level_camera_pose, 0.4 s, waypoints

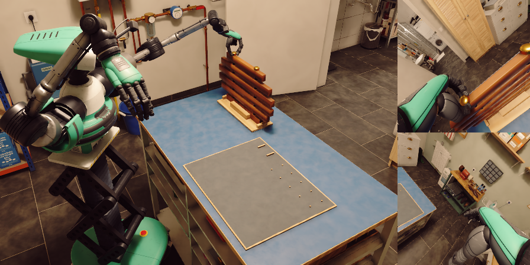R -190 502 833, 0 100 0, 70 0 -71, 96, tips 15 -12 123, 21 106 124, 4 106 125, -13 107 122, -28 104 102. L 145 779 1767, 0 100 2, -93 0 -38, 17, tips 16 -32 123, 24 -63 125, 6 -65 124, -10 -40 61, -21 -40 55. Base. Camera 1096, -3 58 81, 100 5 0
R452625458500600500570500429096t500500500i500500500m500500500r500500500l500500500 L536695692500600502407500462017t500500500i500500500m500500500r500500500l500500500 B500500500

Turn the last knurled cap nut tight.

R453626458 L536695692501600501402501522015t499499500i500501500r500500499l500500499
